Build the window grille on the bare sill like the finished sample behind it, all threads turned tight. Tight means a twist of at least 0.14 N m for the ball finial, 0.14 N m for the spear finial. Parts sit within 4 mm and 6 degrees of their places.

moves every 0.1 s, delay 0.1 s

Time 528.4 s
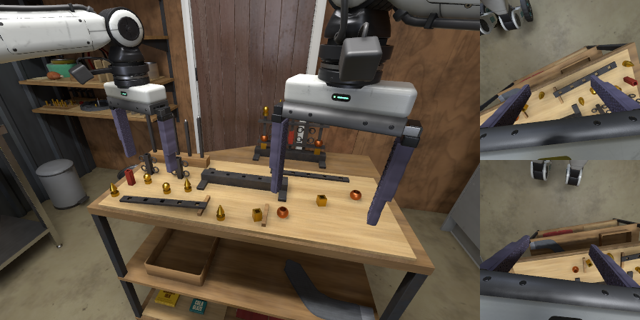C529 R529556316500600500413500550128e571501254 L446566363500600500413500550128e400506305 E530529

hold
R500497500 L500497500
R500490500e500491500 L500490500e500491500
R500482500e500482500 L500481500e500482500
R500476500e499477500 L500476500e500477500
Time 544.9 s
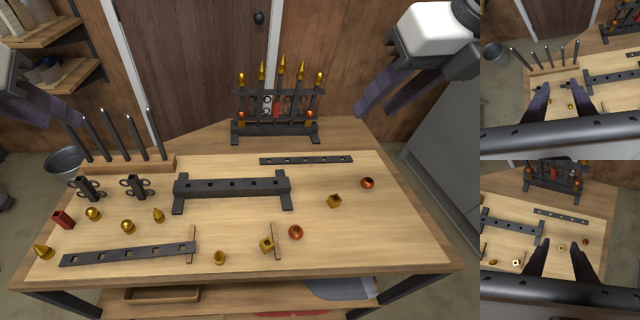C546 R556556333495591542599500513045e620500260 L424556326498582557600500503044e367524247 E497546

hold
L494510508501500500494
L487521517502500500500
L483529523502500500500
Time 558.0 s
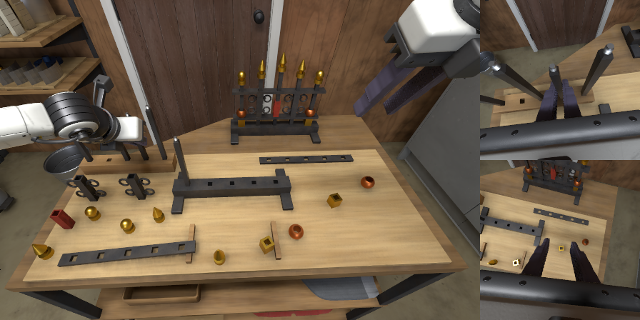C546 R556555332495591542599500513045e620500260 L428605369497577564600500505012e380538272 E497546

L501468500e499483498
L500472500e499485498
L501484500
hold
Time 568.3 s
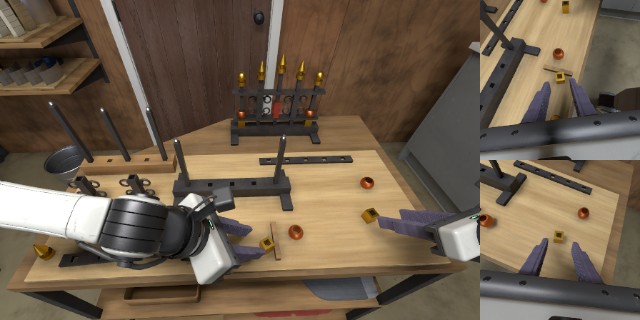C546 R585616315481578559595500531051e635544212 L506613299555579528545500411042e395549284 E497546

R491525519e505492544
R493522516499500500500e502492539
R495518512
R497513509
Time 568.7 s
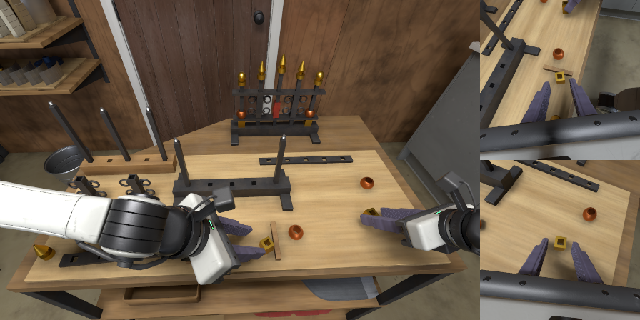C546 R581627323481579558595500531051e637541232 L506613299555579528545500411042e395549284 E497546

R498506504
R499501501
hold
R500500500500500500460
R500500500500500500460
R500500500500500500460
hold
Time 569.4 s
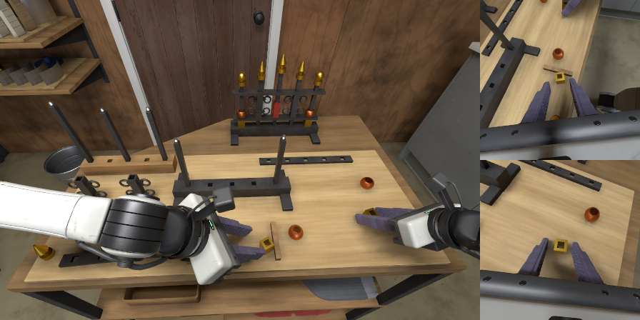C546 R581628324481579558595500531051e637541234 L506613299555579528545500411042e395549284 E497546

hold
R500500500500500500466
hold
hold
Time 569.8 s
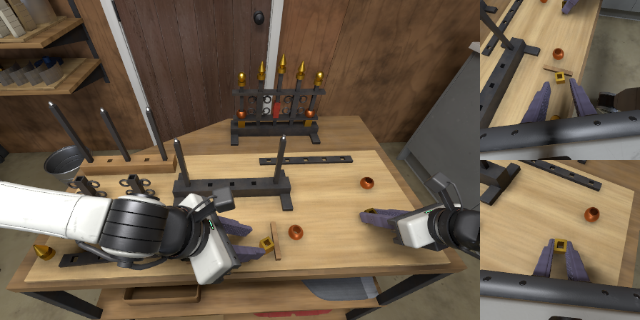C546 R581628324481579558595500531023e637541234 L506613299555579528545500411042e395549284 E497546

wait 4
R500484500
R500468501
R498458501
R495457502500501500500
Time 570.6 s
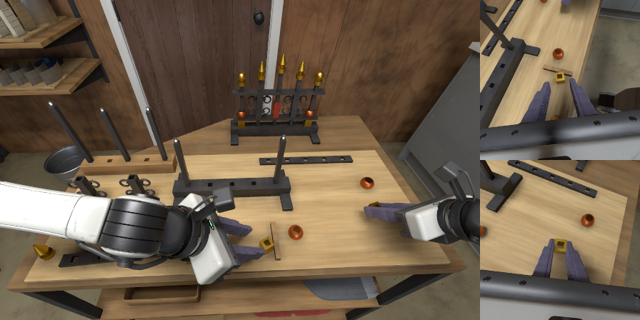C546 R581619324481579558595500531023e637541231 L506613299555579528545500411042e395550284 E497546

R486458505500502500500
R476461510501503500500
R466466514500504500500
R460471517500505500500
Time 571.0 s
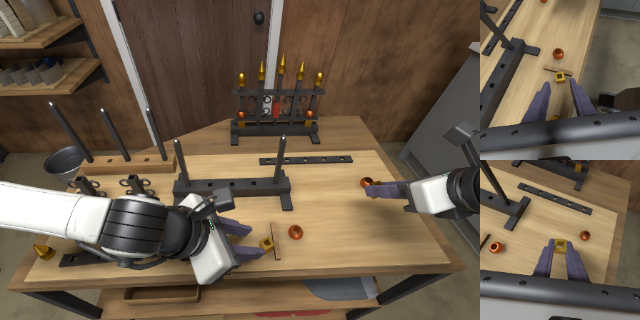C546 R573602327483579559596500528023e637540232 L506613299555579528545500411042e395550284 E497546

R456473517500506500500
R456474517501506500500
R456474517501506500500
R456473518501506501500
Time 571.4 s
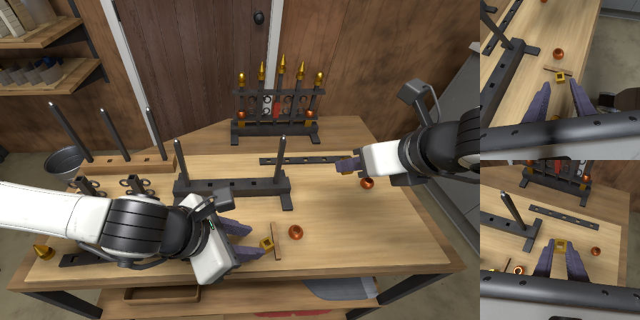C546 R554590334489579560598499519023e631532258 L506613299555579528545500411042e395549284 E497546

R456473518500506501500e461475551
R456474517500506500500e459473545
R457474517501505500500
R458476516501505500500
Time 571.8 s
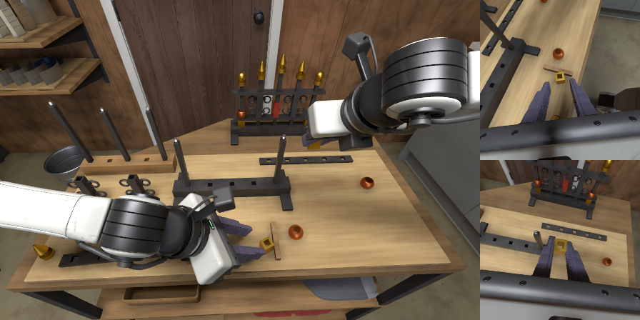C546 R535579342494579560600500510023e614522281 L506613299555579528545500411042e395549284 E497546

R468487512500504501500
R479499507500502501500
R491504503
R498502501501500500500
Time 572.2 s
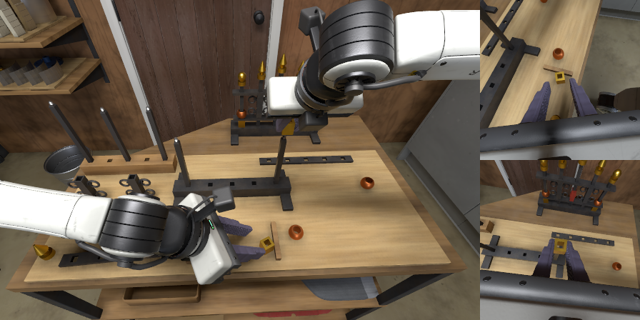C546 R523575347497579561600500505023e599517292 L506613299555579528545500411042e395549284 E497546

hold
hold
R500504500
R501509501
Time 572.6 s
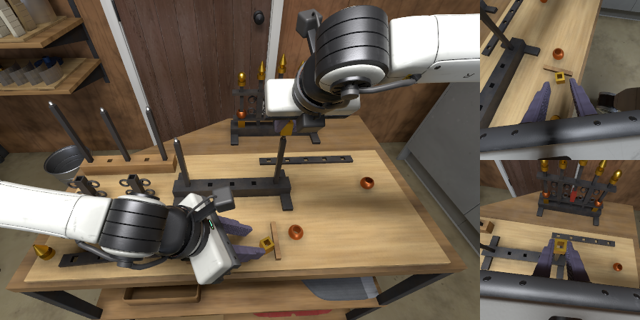C546 R523575347497579561600500505023e599517292 L506613299555579528545500411042e395549284 E497546

R501512501
R500513500
R500515500e497503502
R500518500
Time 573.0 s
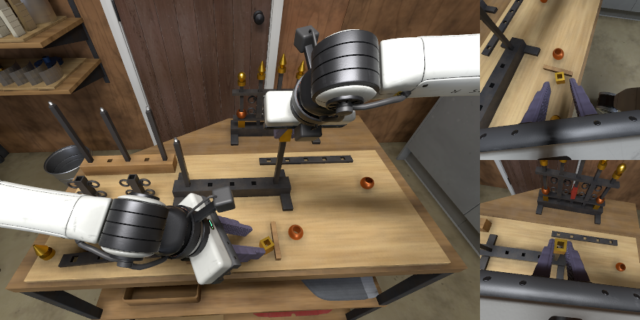C546 R523581347497579561600500505023e599520293 L506613299555579528545500411042e395549284 E497546

R500526500499500500500
R500535500
R500538500
R500539499
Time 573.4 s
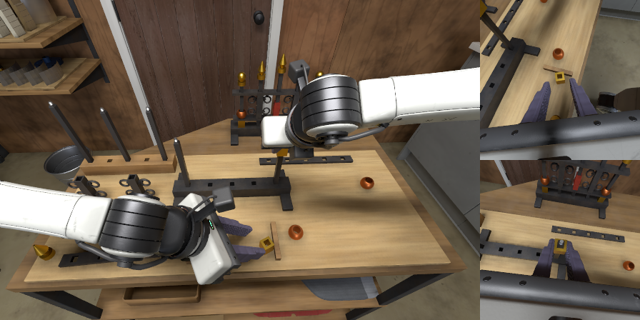C546 R523593347497580560600500505023e598525295 L506613299555579528545500411042e395549284 E497546

R500539499e497518504
R500538500e496516504
R500536500
R500532500
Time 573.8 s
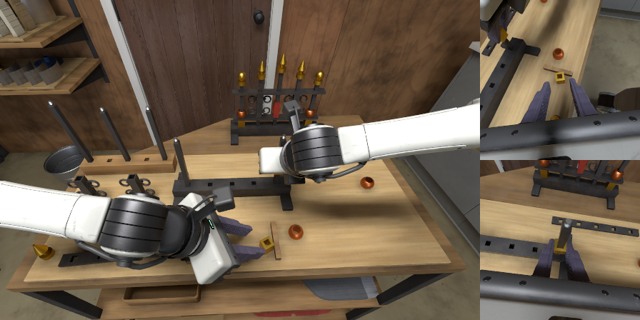C546 R523610347497580560600500505023e596533297 L506613299555579528545500411042e395550284 E497546

R500524499
R500514499
R500506500
hold
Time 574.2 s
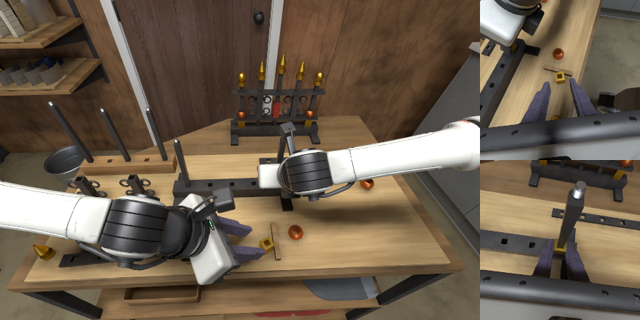C546 R523620347497580561600500505023e595540297 L506613299555579528545500411042e395550284 E497546

hold
hold
R500500500500500500513
hold
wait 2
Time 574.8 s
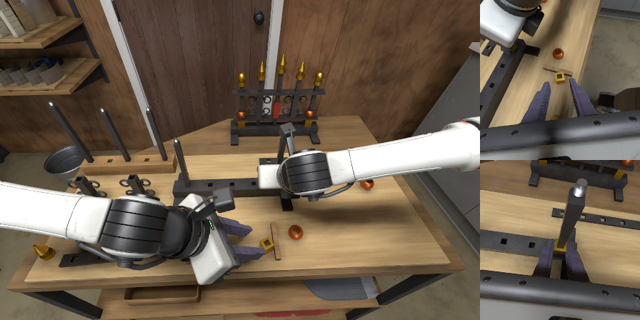C546 R523620347497580561600500505033e595540297 L506613299555579528545500411042e395550284 E497546

hold
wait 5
R500493495
R501482486
R506478478499495498516e512482493 L504506502
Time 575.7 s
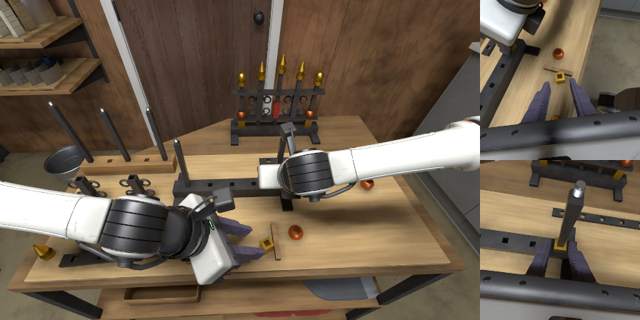C546 R523617345497580561600500505036e595540297 L506613299555579528545500411042e395550284 E497546

R514483472496487495500e524480485 L511516506501499500500
R520490476493480493500e531481478 L516523508
R523497488491475491500 L517523508
R523501503491473490500 L513520506
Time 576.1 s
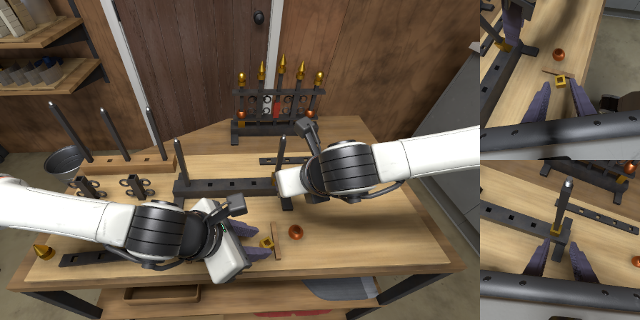C546 R529611335491584554596493527052e605532291 L511620302555579529546500411042e399554286 E497546

R523503518491473490500 L509515505
R521502527491473491500 L506509503500499500460
R520501530491473491500 L503504502500499500460
R519501531491472490500 L501500500500500500460
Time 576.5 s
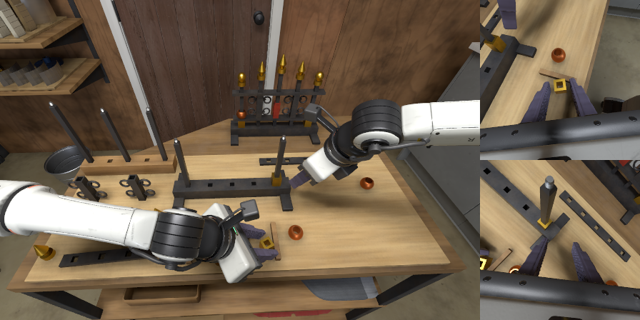C546 R539612343485592537576487563052e612527284 L515626304554579529547500412040e404559287 E497546

R517501531491472490500 L500499500501500500471
R515502531492472490500
R513502533492472490500
R512502534492473490500
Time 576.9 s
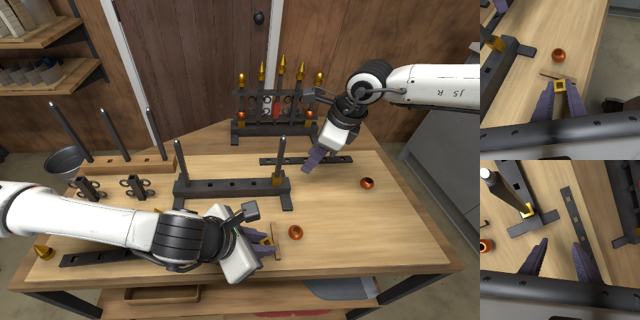C546 R546612357487598518542489590052e606527290 L515626304554579530547501412023e404560288 E497546

R511501534492474490500
R510501531493476491500
R509501527495480493500
R507500520497485495500
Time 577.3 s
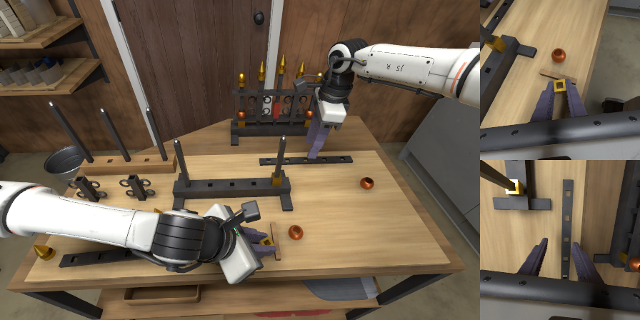C546 R551613372497600502502498600052e582533303 L515626304554579530547501412023e405560287 E497546

R505500510499493497500
R502500504500498498500
R502500501
hold
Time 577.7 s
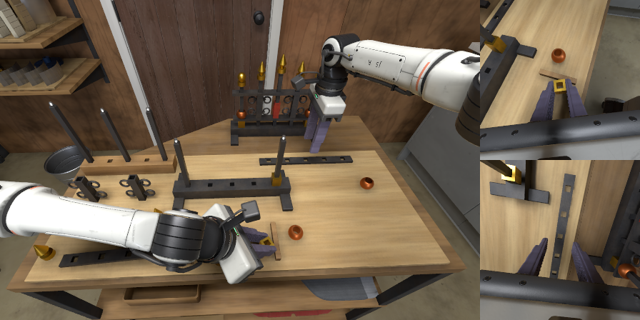C546 R552613375499600500495500600052e576535304 L515626304554579530547501412023e404560287 E497546

hold
L499485500
L496469501e494478504
L491461506499502500500e488468502
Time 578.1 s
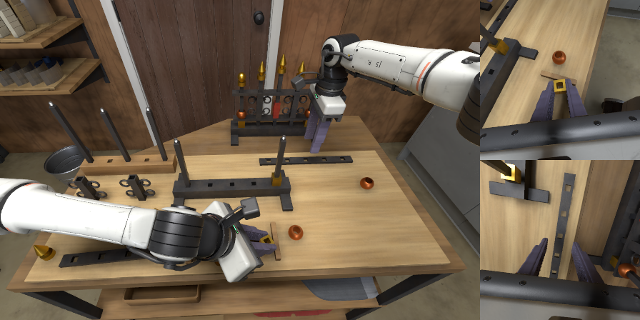C546 R552613375500600500495500600052e576535304 L514619304554579530547501412023e403555288 E497546

L485461511499504500500e480465496
L477465518500506500500e473464489
L470469524500508500500
L467471527500509500500
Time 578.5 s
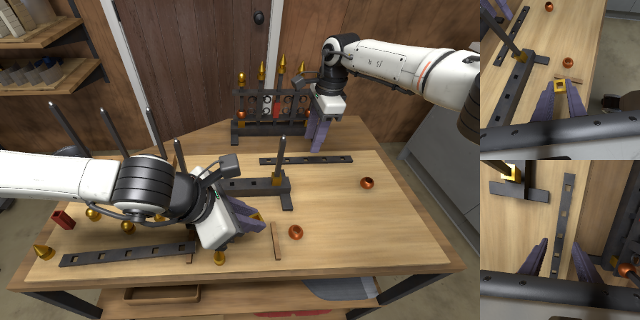C546 R552613375500600500495500600052e576535304 L506606310556579525541501409023e396544286 E497546

L467470527500508500500
L467471526500508500500
L467471526500509500500
L467471526499509500500
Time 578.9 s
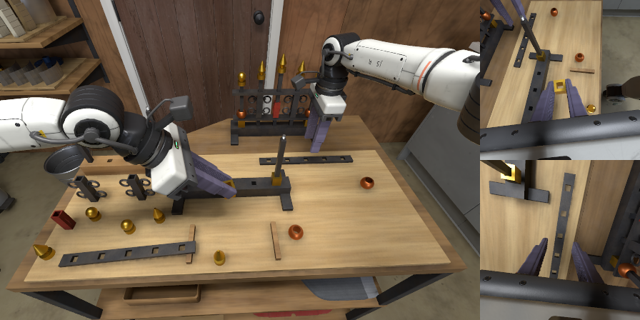C546 R552613375500600500495500600052e576535304 L492593322559579518529500404023e385535278 E497546

L467471525499509500500
L467471525500509500500
L467471525501509500500
L467471526500509500500
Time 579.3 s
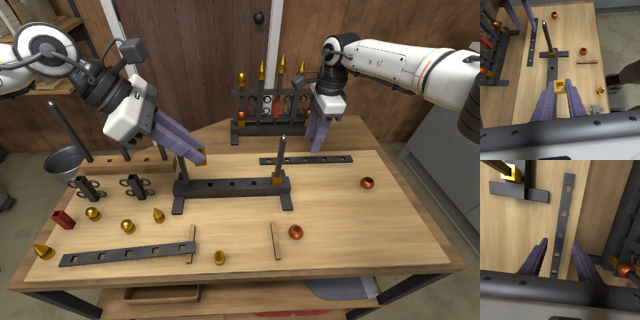C546 R552613375500600500495500600052e576535304 L477580333561579509516499401023e382533274 E497546

L469474525500508500500
L477486519500506500500
L485499512501504501500
L493504505
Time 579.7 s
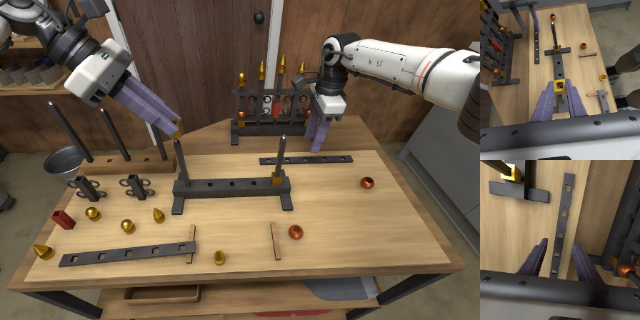C546 R552613375500600500495500600052e576535304 L465571342562578502505499400023e385532277 E497546

hold
L500500500500500500500
hold
hold
L500505501
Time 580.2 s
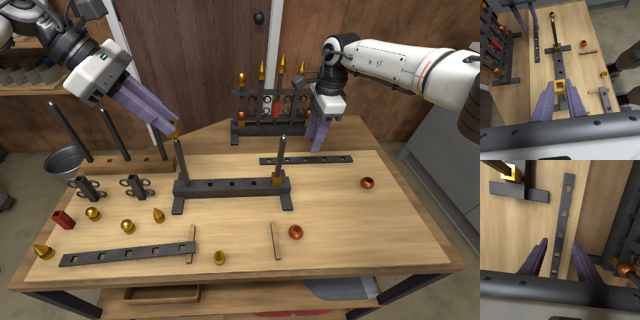C546 R552613375500600500495500600052e576535304 L464572343562579502504500400023e385532277 E497546

L500509501500499500500
L500512500
L500513500
L500515500
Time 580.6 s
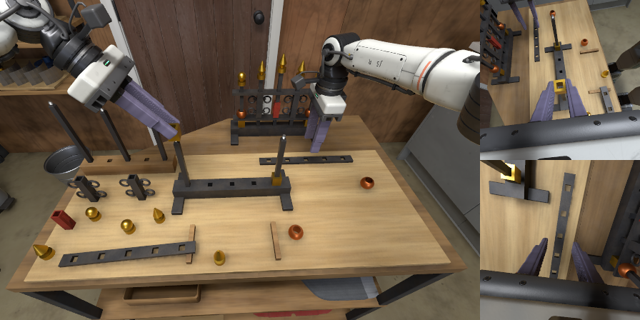C546 R552613375500600500495500600052e576535304 L464575343562579503505500400023e385534277 E497546

L500518500
L500527500e499508499
L500535500e498512497
L500538500e498515497
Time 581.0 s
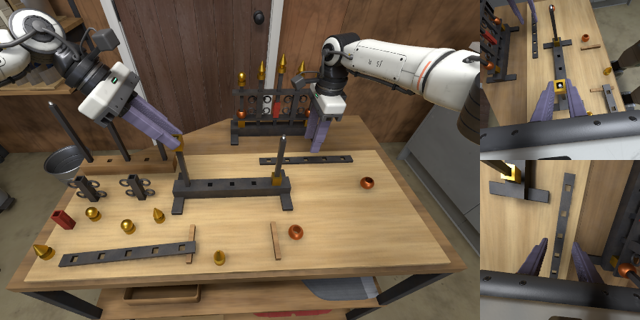C546 R552613375500600500495500600052e576535304 L464584343561579503504500400023e385537277 E497546

L500539500e500516499
L500539500e501514500
L500538500
L500536500
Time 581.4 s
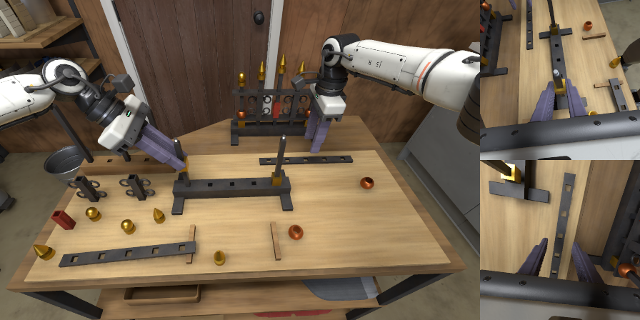C546 R552613375500600500495500600052e576535304 L464601343562579502504500400023e385543277 E497546

L500533500
L500524500
L499514500
L499506500
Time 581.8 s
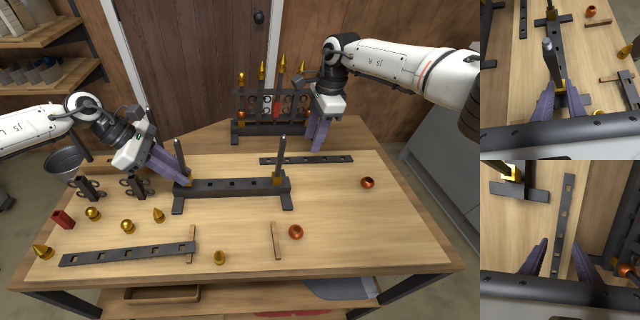C546 R552612375500600500495500600052e576534304 L464615343562579502505500400023e386549277 E497546

hold
hold
R499515500
R499529500500501500500
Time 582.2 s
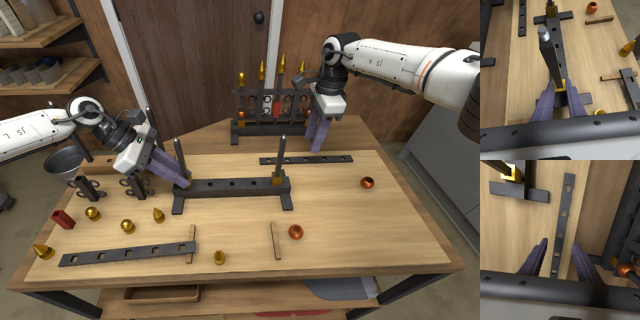C546 R552612375500600500495500600052e576534304 L464617343562579503505500400023e386550277 E497546

R499534500
R500530500
R499524500
R500517501
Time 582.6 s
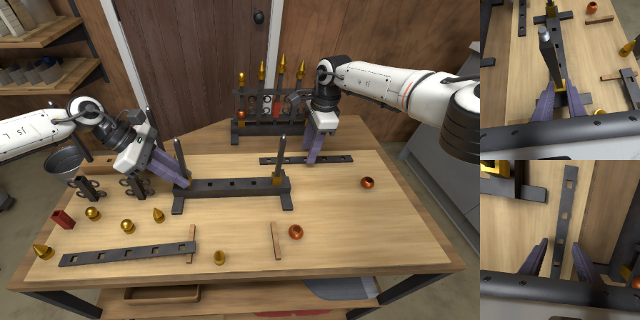C546 R552627374500600500496500600052e573543305 L464617343562579503505500400023e386550277 E497546

R500509501
hold
hold
R500499500500500500460 L500500500500500500513
